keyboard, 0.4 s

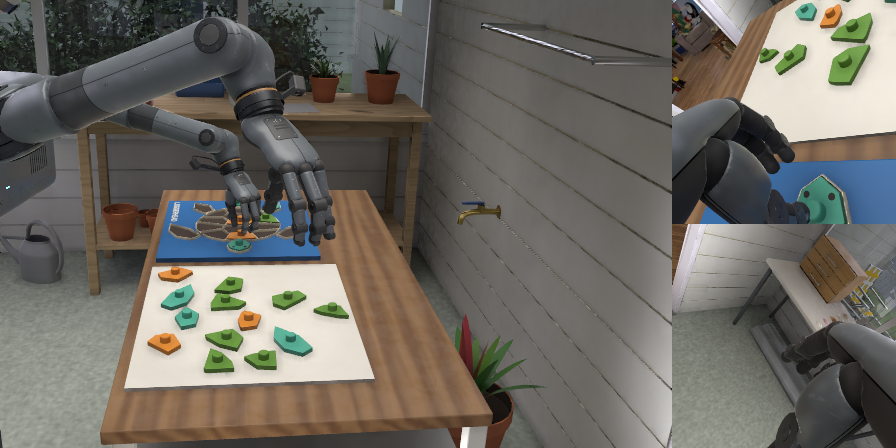R -40 330 903, 0 100 0, 62 0 -79, 96, tips 17 -13 122, 29 106 123, 6 107 125, -18 107 121. L -217 675 1775, 1 100 -1, -67 1 74, 38, tips 17 -19 123, 26 -74 124, 6 -74 125, -13 -40 67. Base. Camera 1560, 2 35 94, 100 -4 0

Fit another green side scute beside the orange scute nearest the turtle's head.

L> d9 r1 s94 e11
